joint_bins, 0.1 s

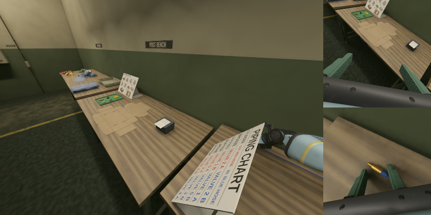R joints 87 53 -81 46 91 -39 -7, 662 -579 866, 58 -3 -81, -7 -100 -1, 44. L joints 82 129 -45 123 121 -41 -5, 360 516 1251, 83 -9 -55, -11 -99 0, 110. Torso joints 461. Base. Camera 170 0 1404, 87 0 -49, 0 -100 0

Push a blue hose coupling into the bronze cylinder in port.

128 128 128 127 128 128 128 20 128 128 128 128 128 128 128 255 128 128 128 128
